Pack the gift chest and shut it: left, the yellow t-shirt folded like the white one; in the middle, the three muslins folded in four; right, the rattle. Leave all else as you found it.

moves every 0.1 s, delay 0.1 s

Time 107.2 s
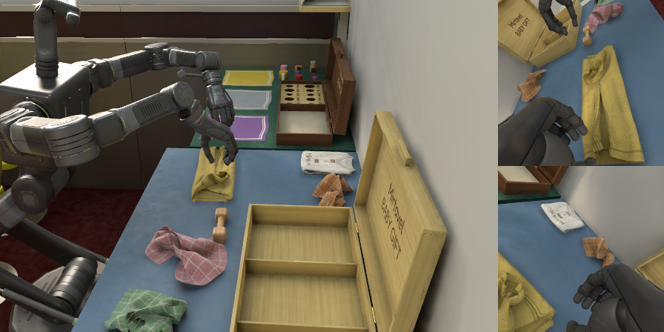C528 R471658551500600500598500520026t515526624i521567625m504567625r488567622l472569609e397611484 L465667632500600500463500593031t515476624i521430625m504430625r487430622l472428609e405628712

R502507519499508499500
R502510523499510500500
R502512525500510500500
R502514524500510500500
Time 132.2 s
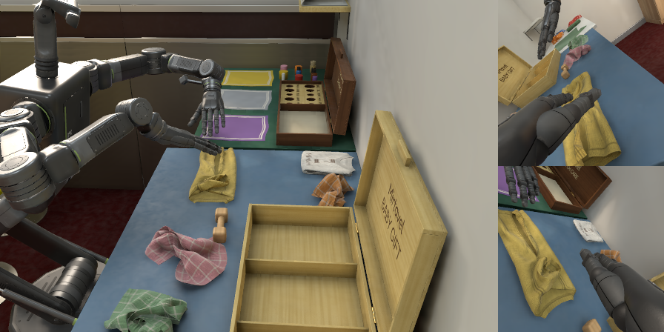C528 R447658543508600505587490549029t556604574i527643597m504653602r482645597l460622586e376626466 L457673634500598480497520598054t576441604i523377616m504368618r484366608l463380589e400633716

Lt445569520m500526507r503521512l508513512
Lt460538503r502516506l506509507
Lt483518497l502502502
Lt490507498l502503502
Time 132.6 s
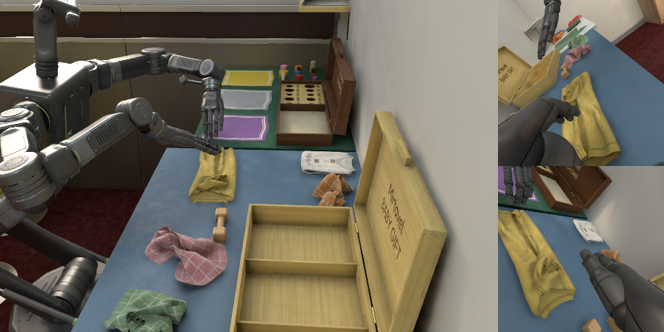C528 R447658543508600505587490549029t556604574i527643597m504653602r482645597l460622586e376626466 L457673634500598480497520598096t523507625i521393624m504393625r487391621l470393600e400633716

Li500501500
Rt501500500l500502497
Rt514488507i498494507m500497504r500499501
Rt522462524i497486514m500487512r501492508l501500500
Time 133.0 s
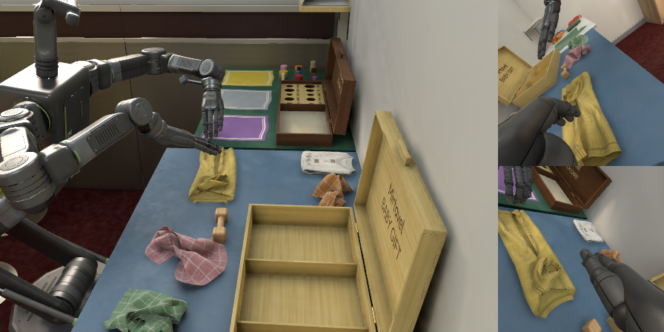C528 R447658543508600505587490549031t560601576i527642599m504653603r482645598l460622586e376626466 L457673634500598480497520598096t515512623i521395624m504393625r487393621l472395602e400633716

Rt508433541i495471523m500471519r503482515l504495506
Rt470414542i496470519m500466517r504472519l507489511
Rt441421526m500469510r504474514l509488511
Rt454456509i499490505r502481508
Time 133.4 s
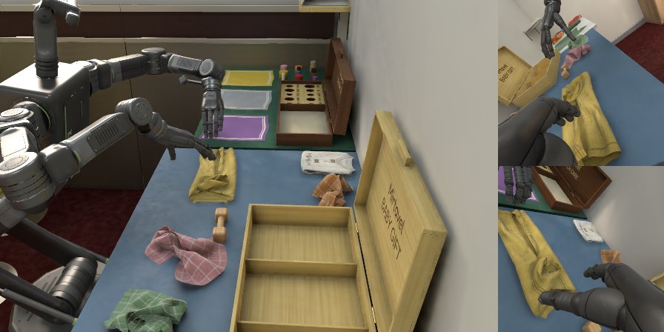C528 R447658543508600505587490549077t556523623i522612622m504619623r486621616l466614595e376626466 L457673634500598480497520598096t515512623i521395624m504393625r487393621l472395602e400633716

Rt477477498m500492501l503495504
Rt489490497i500498501l502496503
hold
hold
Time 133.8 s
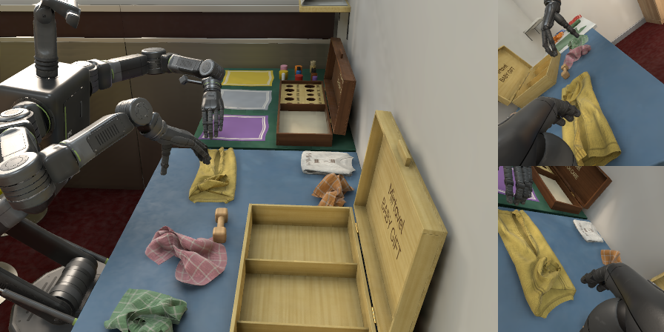C528 R447658543508600505587490549096t516488623i521605624m504607625r487607621l472605602e376626466 L457673634500598480497520598096t515512623i521395624m504393625r487393621l472395602e400633716

R498498499t499503501i500498501m500498500r500497500l500498501 L500497498501500500500t500494501i500504501m500502500r500503500l500501501
R497498498t500509502i500492501m500492500r500492500l500494503 L501496495502500500500t500491501i500510501m500505500r500506500l500504502
R495497496499501501500t500513501i500488501m500488500r500487500l500492504 L503494490503500500500t500492501i500509501m499505500r500506500
R494496494t500512500i500488500m500488500r500487500 L504493486503500500500t500494500i500507500m499505500r500506500l500502501
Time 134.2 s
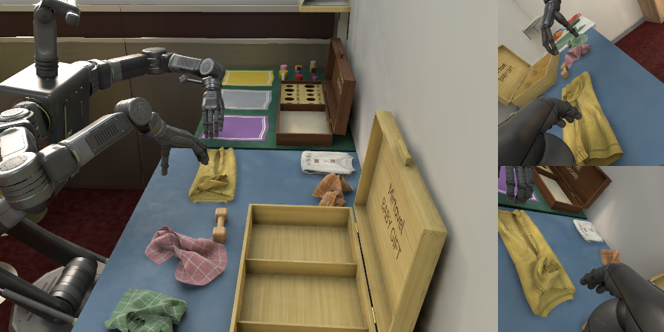C528 R447658542508600505587491548091t516494625i521599626m504601625r487601621l472601604e375626466 L458672633500598482497518598090t515505624i521402625m504397625r488398621l472398604e401633715

R493495493499501502500t499510500i500489500m500488500r500487500l500495503 L504491483504500499500t500494500i500506500m500505500r500506500
R492495492499501502500t499511500i500489500m500488500r500487500l501492503 L505491481505500499500t500495500i500506500m500505500r500506500e516489485
R492495491499502502500t500512500i500489500m500488500r500487500l501488503 L505491480506500500500t500494500i500507500m500505500r500506500
R492495491499502502500t500510500i500490500m500488500r500495500l500485502 L505493480505500500500t500494500i500506500m500505500r500506500
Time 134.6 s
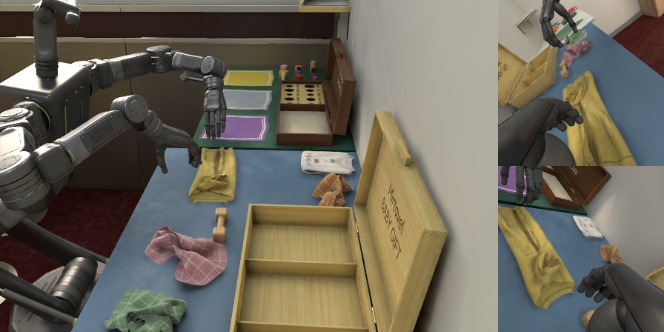C528 R444656539505600503588494547056t515511625i521582626m504583625r487581621l473589609e372625465 L461669625500599489497511599075t515497624i521411625m504404625r488407621l472399604e409629708

R492495491499502502500t500503500i500495500m500495500r500495500l500492500 L504494480505500500500t500494500i500506500m500505500r500506500
R492495491499502502500t500502500i500497500m500496500l500496500 L505494481504500500500t500495500i500506500m500505500r500506500
R492495491499502502500t500502500l500498500 L504495480504500500500t500495500i500505500m500505500r500506500
R493496492499502502500i500497500m500499500 L504496481503500499500t500496500i500505500m500505500r500506500l500497498
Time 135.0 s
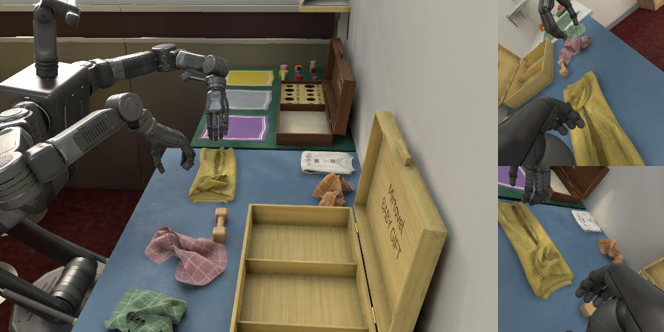C528 R441654535502600502590497544045t515516625i521576626m504576625r488576621l473579609e369624463 L463667616500600496497504600061t515490624i521419625m504410625r488414621l472399604e415626701

R493496491t501510498i500494499m500496499 L503496481503500499500t500496500i500505500m500505500r500505500
R493495491499502501500t500502500i500500499m499500500l500499500 L503497481503500500500t500496500i500505500m500505500r500505500
R493495491499502501500t500499500i500502500 L503497481i500505500m500505500r500505500e511493482
R493496491499502501500 L503498481501500500500t500497500i500504500m500505500r500505500
